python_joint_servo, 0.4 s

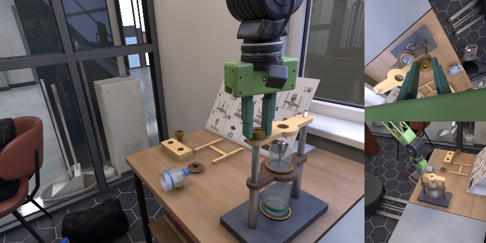R joints 13 48 86 0 46 -82, 943 -201 251, 0 0 -100, -93 36 0, 27. Torso joints 736. Base. Camera 625 -455 445, 49 79 -37, 83 -55 -8
arm.servo_j([0.224, 0.841, 1.506, 0.002, 0.794, -1.431])
arm.gripper.move(0.027)
torso.move(0.736)
base.move(0.000, 0.000, 0.000)

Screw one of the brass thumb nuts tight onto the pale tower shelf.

arm.servo_j([0.224, 0.841, 1.507, 0.001, 0.793, -0.780])
arm.gripper.move(0.022)
